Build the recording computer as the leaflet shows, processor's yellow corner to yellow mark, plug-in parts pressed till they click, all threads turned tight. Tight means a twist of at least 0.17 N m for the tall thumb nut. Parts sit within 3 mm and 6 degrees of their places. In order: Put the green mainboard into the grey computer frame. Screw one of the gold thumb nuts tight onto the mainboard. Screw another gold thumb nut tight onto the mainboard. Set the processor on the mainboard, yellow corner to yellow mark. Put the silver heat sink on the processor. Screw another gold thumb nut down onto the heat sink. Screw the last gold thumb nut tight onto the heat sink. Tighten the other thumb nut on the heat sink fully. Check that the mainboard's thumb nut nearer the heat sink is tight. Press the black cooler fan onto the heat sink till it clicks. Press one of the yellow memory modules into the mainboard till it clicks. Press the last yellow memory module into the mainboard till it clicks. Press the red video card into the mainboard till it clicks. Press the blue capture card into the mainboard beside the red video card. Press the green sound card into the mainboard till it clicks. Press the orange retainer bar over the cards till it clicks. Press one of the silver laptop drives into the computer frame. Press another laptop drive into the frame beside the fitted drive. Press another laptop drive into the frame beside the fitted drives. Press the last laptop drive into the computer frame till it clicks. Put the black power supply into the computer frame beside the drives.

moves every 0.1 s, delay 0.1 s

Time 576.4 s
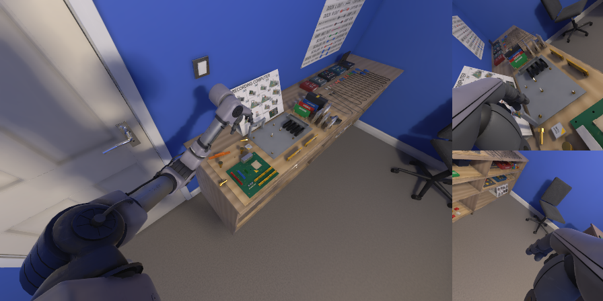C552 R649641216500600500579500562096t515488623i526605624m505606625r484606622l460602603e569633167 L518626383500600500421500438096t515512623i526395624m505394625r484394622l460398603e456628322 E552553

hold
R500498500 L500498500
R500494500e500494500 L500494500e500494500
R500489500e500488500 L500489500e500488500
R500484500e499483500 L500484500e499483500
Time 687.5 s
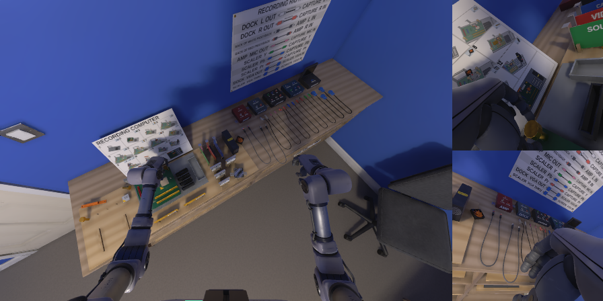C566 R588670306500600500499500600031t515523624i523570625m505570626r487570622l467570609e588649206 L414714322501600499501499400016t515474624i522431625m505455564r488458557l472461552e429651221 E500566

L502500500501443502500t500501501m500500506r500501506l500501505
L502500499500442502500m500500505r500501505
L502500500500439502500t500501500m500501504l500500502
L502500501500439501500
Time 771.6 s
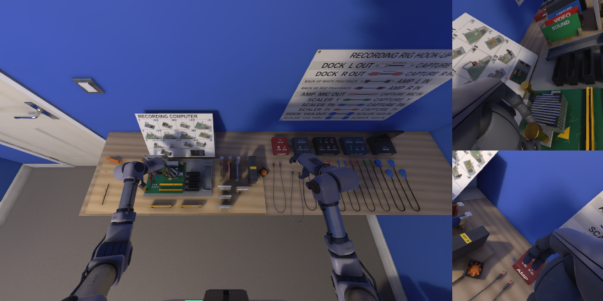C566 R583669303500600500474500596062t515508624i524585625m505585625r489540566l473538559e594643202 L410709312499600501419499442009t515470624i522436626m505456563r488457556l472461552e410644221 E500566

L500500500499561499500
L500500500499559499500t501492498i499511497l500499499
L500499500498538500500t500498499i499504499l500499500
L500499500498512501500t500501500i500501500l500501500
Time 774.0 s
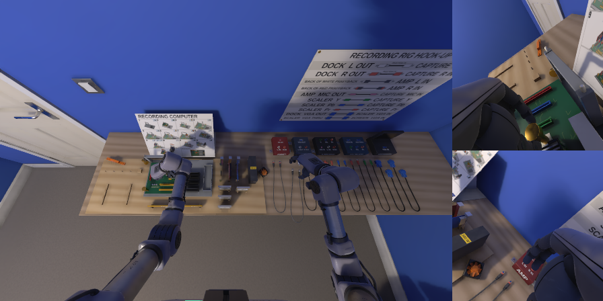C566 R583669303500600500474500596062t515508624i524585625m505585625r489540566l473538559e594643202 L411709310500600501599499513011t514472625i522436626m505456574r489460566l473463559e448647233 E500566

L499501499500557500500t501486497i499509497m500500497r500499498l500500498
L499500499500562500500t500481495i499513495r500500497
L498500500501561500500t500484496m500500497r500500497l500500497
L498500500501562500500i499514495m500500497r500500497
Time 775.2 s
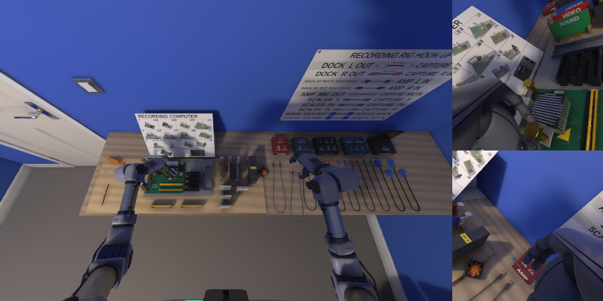C566 R583669303500600500474500596062t515508624i524585625m505585625r489540566l473538559e594643202 L410709312499600500424499435008t514469624i522436626m505456565r488459557l473462553e411644219 E500566

L500499501499561499500
L500499501499561499500t501489497m500499499r500499499l500499499
L501499501499547499500t501495499i500507498
L500498500499523500500t500501500i500501500m500501501r500501501l500500501
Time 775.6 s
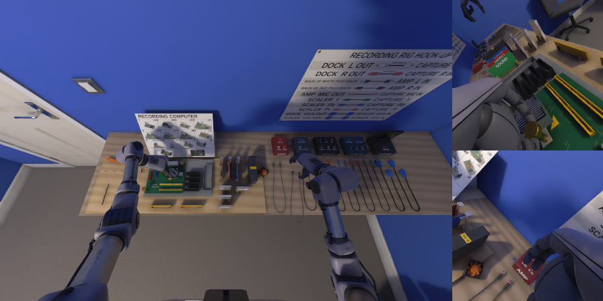C566 R583669303500600500474500596062t515508624i524585625m505585625r489540566l473538559e594643202 L411709312500600501401500515008t514469624i522435626m505455563r488458556l472461551e414635247 E500566

L499499500499491501500i500499500m500501501r500501501l500501501
L498500500499462501500t500501500
L497500499500445500500t500501500i500500499
L498500498501440499500t500502500i500500499
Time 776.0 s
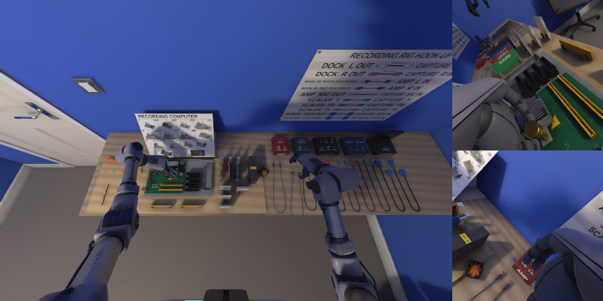C566 R583669303500600500474500596062t515508624i524585625m505585625r489540566l473538559e594643202 L410709312499600500400499490010t514470624i522432626m505456564r488459557l473462552e414636245 E500566

L499500499501438499500t500504500i500498499
L499500499501437499500
L500500499501439500500i500498500
L501499498502439500500t500501500i500499500m500500501r500500501l500500501
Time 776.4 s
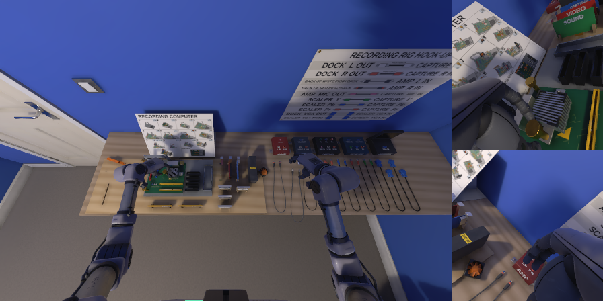C566 R583669303500600500474500596062t515508624i524585625m505585625r489540566l473538559e594643202 L409709312500600499444499417015t514474624i523430625m505456564r488459557l473462552e410644219 E500566

L501499498502441500500t501501500i500501500m500501505r500501505l500501504
L501500499501442501500m500500506r500501505l500501505
L502500500501442501500t501501500m500500506r500501506l500500505
L503500499501440501500t500501500m500500505r500500504
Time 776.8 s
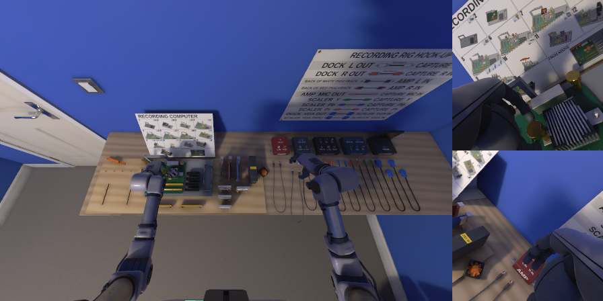C566 R583669303500600500474500596062t515508624i524585625m505585625r489540566l473538559e594643202 L409709311501600499516499401016t515474624i522431625m505457568r489460561l473463556e426650208 E500566

L502500499500438501500m500500504r500500503l500500502
L502499500500439502500r500500502
L502499501500438502500t500498500i500502500l500500501
L503499500500438502500t500496500i499504500
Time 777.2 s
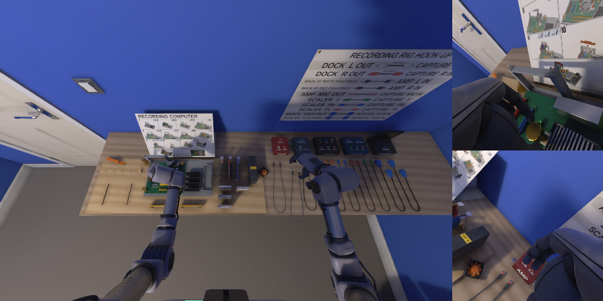C566 R583669303500600500474500596062t515508624i524585625m505585625r489540566l473538559e594643202 L410709310501600500591499458016t515475624i522431625m505457574r489460566l473463559e443651217 E500566

L502498501499450501500
L501498501499473501500t500499500i499504500
Lt501502500i500504500
Lt501502500i500504500
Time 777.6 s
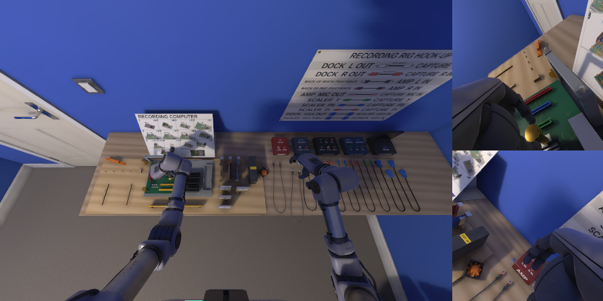C566 R583669303500600500474500596062t515508624i524585625m505585625r489540566l473538559e594643202 L410709310500600501599500513012t515473624i522436625m505457574r489460566l473462560e448647233 E500566

Li499505500
Lt500495500i500504499
Lt500490498i499508497m500500497r500500497l500500498
L501501500500510500500t500493499i499505498
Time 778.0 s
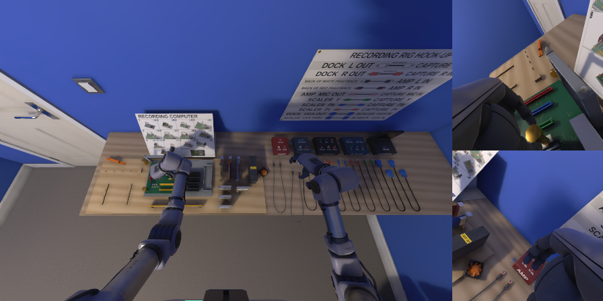C566 R583669303500600500474500596062t515508624i524585625m505585625r489540566l473538559e594643202 L410709310500600500599500513011t515474624i522438626m505457574r489460566l473462559e448647234 E500566

L501502500500533500500t501493499i500507498m500500497r500500497l500500497
L501502499499552499500m500500497r500500497
L500502499499560500500t501493498i499509497m500500497l500500498
L500502499500560500500t501492498i499511497m500500497r500500497l500500498
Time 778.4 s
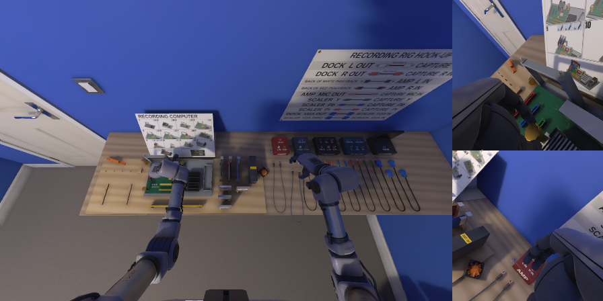C566 R583669303500600500474500596062t515508624i524585625m505585625r489540566l473538559e594643202 L410709311500600499596500472010t515472624i522438626m505456570r489460562l473462556e446650223 E500566

L500502499501562499500t501490498i499512496m500500497r500499497l500500498
L499502499501562499500t501489497i499514495m500500497l500500498
L499502500500561499500t501488497i499515495m500500497r500499498l500499498
L500502500500559499500t502487497m500500497r500499498l500499498
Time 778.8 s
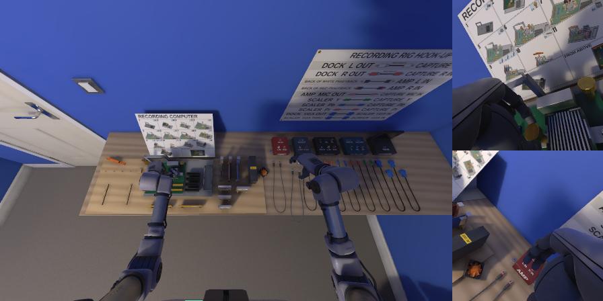C566 R583669303500600500474500596062t515508624i524585625m505585625r489540566l473538559e594643202 L410709311499600499540500408009t515471624i522438625m505456566r488459558l473462554e434651209 E500566

L500502500500558499500m500499498l500499498
L500502499499558499500r500499499
L500502500499559498500t501487496m500499499r500499499l500499499
L500502500499561498500
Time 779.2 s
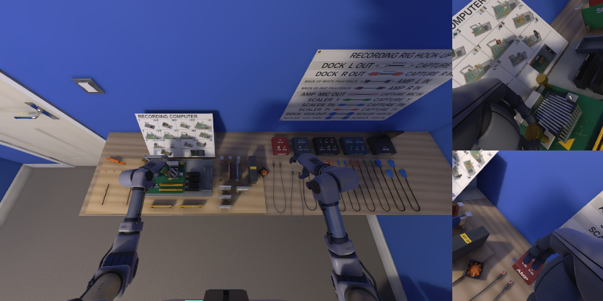C566 R583669303500600500474500596062t515508624i524585625m505585625r489540566l473538559e594643202 L410709312498600500448499415009t515471624i522438625m505456563r488458556l473461552e415647213 E500566

L500501499499561499500
L500501500499562499500
L500501500499561499500
L500501500499554499500t501492498i499510497
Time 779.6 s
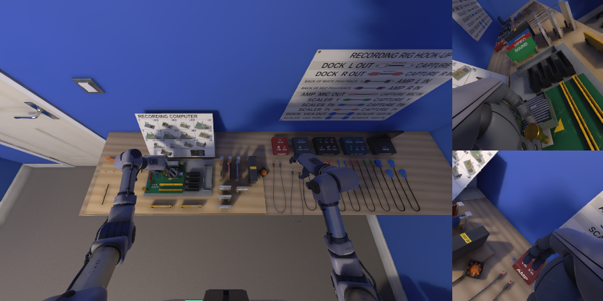C566 R583669303500600500474500596062t515508624i524585625m505585625r489540566l473538559e594643202 L411709312499600501401499487009t515471624i522438626m505455563r488457556l472460551e411639236 E500566

L501500500499532500500t500499500i500503500
Lt500501500i500501500
Lt499501500i500500499
L500501500499500500500t499501500i500500499
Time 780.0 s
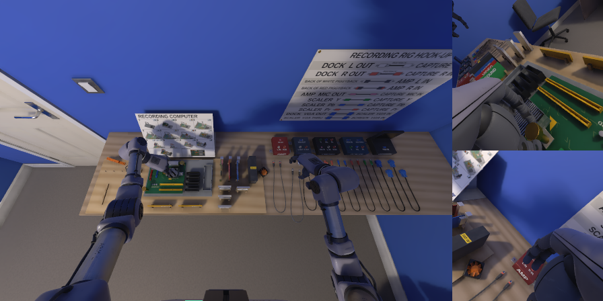C566 R583669303500600500474500596062t515508624i524585625m505585625r489540566l473538559e594643202 L411709312500600501403500525011t515472624i522436626m505455563r488457556l472460551e417632253 E500566

Lt500501500
Lt500504500i500497500
Lt500505500i501494500m500501504r500502504l500501503
Lm500501506r500501505l500502505
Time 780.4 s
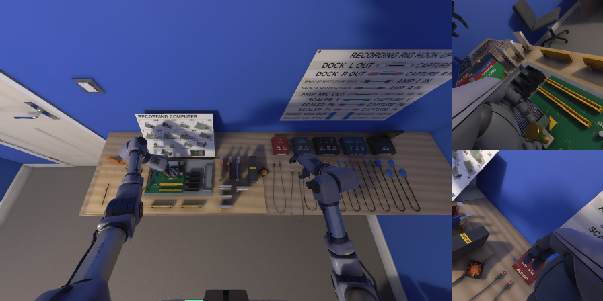C566 R583669303500600500474500596062t515508624i524585625m505585625r489540566l473538559e594643202 L411710312500600500403500525015t515475624i522434626m505455563r488457556l472460551e418632254 E500566

L500497500t500501500i500497500m500500507r500501505l501502505
L500491500m500500506r500501506l500501505
L499483500i500501500m500500505
L500474499m500501504r500501504
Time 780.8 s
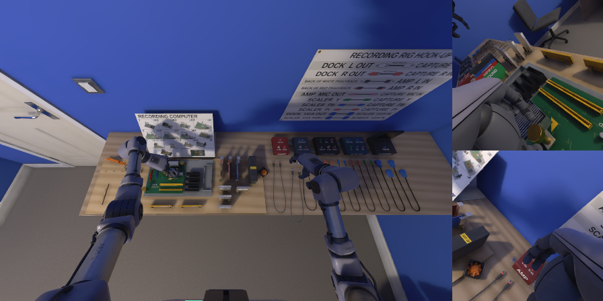C566 R583669303500600500474500596062t515508624i524585625m505585625r489540566l473538559e594643202 L411707312500600500403500525019t515477624i523430626m505456571r489459563l473463558e417632253 E500566

L500467500l500500501
L500465500m500500501
L499469500
L499477500
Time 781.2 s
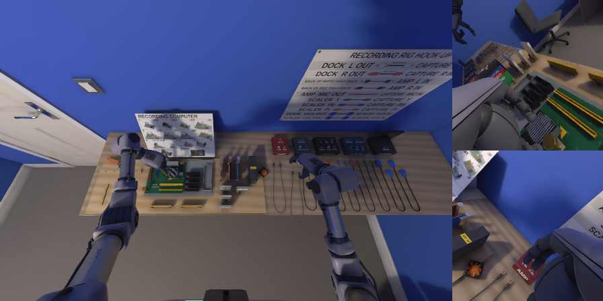C566 R583669303500600500474500596062t515508624i524585625m505585625r489540566l473538559e594643202 L411695312500600500403500525018t515477624i522431626m505457574r489460566l473463559e414635247 E500566

L500485500
L501493500
hold
hold
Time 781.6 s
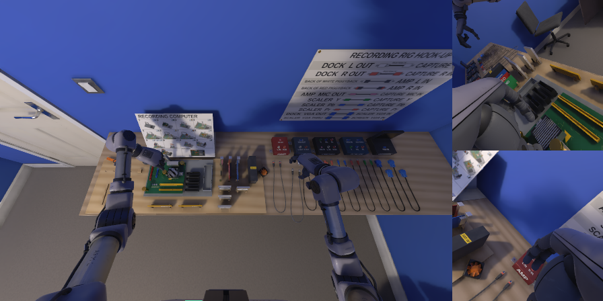C566 R583669303500600500474500596062t515508624i524585625m505585625r489540566l473538559e594643202 L411688312500600500403500525018t515477624i522431626m505457574r489460566l473463559e412635246 E500566

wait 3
B501504493
B505513478
L499500500 B509523460
B513531446
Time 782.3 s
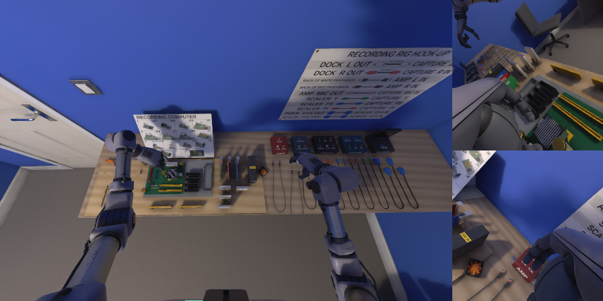C566 R582671300500600500474500597062t515508624i524585625m505585625r489540566l473538559e592645199 L411690310500600500403500526018t515477624i522431626m505457574r489460566l473463559e410637246 E500566

B514536439
B514535440
B512529449
B508520465
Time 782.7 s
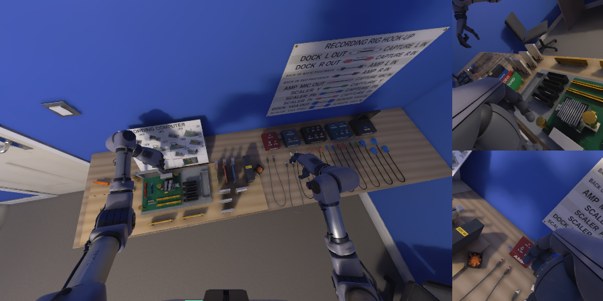C565 R583671303500600500473500596062t515508624i524585625m505585625r489540566l473538559e594645201 L412690311500600500403500525018t515477624i522431626m505457574r489460566l473463559e412636247 E500566

B503509483
hold
hold
hold
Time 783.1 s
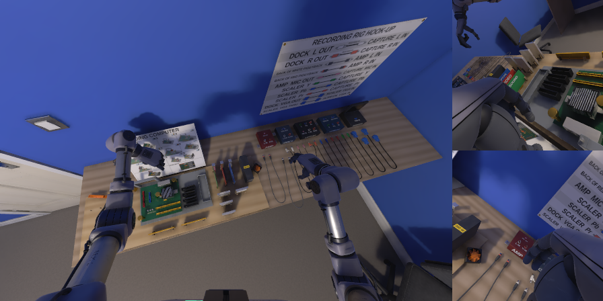C566 R582669299500600500474500597062t515508624i524585625m505585625r489540566l473538559e594643198 L411688308500600500403500526018t515477624i522431626m505457574r489460566l473463559e411634242 E500566

hold
hold
L494501497499494500500t500501500i500498500
L486502495498487499500
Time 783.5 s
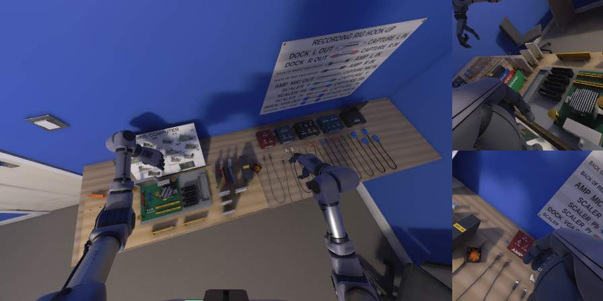C566 R582669299500600500474500597062t515508624i524585625m505585625r489540566l473538559e593643198 L411688308500600500403500526018t515477624i522431626m505457574r489460566l473463559e411634242 E500566

L477503491497479498500
L472503488496472498500
L467504486495468498500
L465504485495467497500
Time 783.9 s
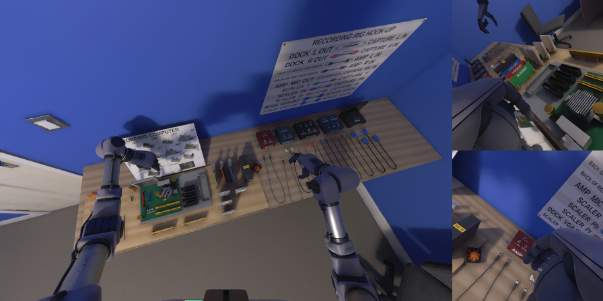C566 R582669299500600500474500597062t515508624i524585625m505585625r489540566l473538559e594643198 L403689305502600496400502498020t515478624i523429626m505457574r489460566l473463559e401633234 E500566

L465504486495466497500
L465505485495466498500
L466505485495466498500
L465505485495466497500
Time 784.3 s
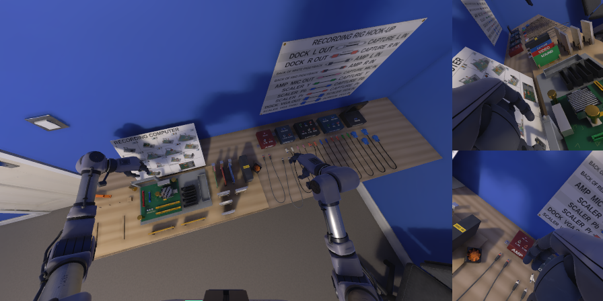C566 R582669299500600500474500597062t515508624i524585625m505585625r489540566l473538559e594643198 L388691299509599490413503451020t515478624i523429626m505457574r489460566l473463559e387628220 E500566

L465504486495466497500
L464505485495466498500
L467507485496468498500
L470511486496470498500
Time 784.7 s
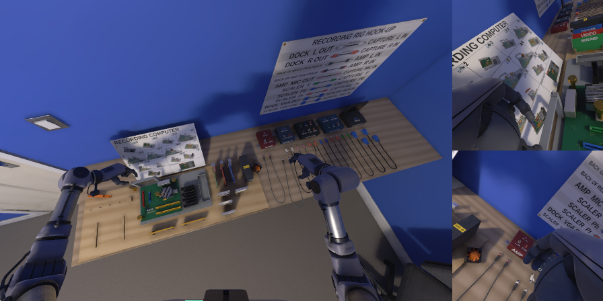C566 R582669299500600500474500597062t515508624i524585625m505585625r489540566l473538559e594643198 L374693292518598489447500415020t515478624i523429626m505457574r489460566l473463559e377620207 E500566

L474518488496474499500
L479525491497480499500
L486533494498486499500
L492536496499492500500
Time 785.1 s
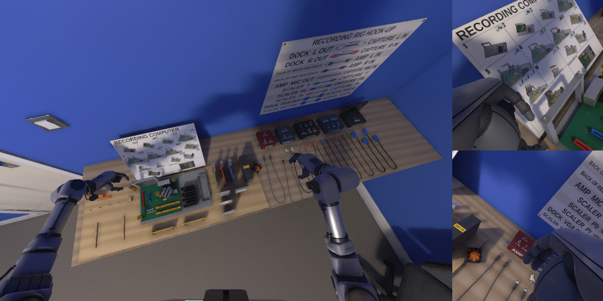C566 R582669299500600500474500597062t515508624i524585625m505585625r489540566l473538559e594643198 L363700287525596491482496402020t515478624i523429626m505457574r489460566l473463559e375618201 E500566

L497531499499496501500
L499522500
L500511501
L500504500
